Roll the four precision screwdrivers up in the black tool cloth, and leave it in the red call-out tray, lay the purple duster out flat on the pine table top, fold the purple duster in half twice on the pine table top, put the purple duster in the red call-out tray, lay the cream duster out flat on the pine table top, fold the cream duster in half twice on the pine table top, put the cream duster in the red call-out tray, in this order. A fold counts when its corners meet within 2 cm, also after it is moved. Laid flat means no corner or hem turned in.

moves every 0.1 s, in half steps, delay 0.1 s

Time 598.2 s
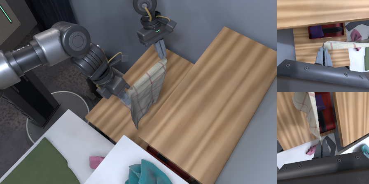C562 R488679334543588482568455443002e409607313 L520675378529591469417508445003e470597453

hold
hold
hold
R508524492 L511522490
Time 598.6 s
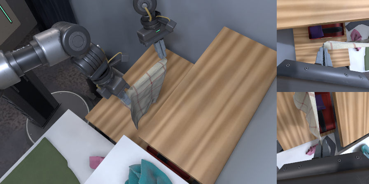C562 R488679334543588482568455443002e409607313 L520675378529591469417508445003e470597453

R519548482 L519542482
R526564478 L527558476e519554472
R527562476 L529558474
R524560479 L526558478
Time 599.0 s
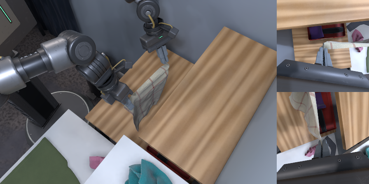C562 R492688331543588482568455443002e412615312 L524683374528591469417507445003e473606447

R521556481 L524552479
R517554484 L519550482
R514552485 L514548485500502500500
R508548494 L506544493
